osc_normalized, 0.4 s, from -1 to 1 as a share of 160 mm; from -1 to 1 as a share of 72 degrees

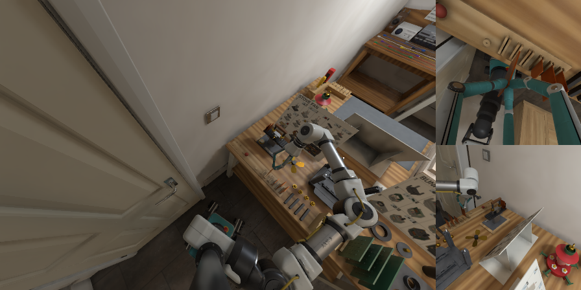R 540 -101 147, -45 12 -89, -32 -95 4, 0, tips 0 -7 199, 4 3 199, -4 3 199. Base. Camera 108 28 995, 39 26 -88, 54 -84 -1

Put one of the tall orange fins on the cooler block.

[0.149, 0.201, 0.174, 0.010, -0.001, -0.368, 0.83, 0.000, 0.000, 0.000, 0.000, 0.000, 0.000, 0.000, 0.000, 0.000, 0.000, 0.000, 0.000]
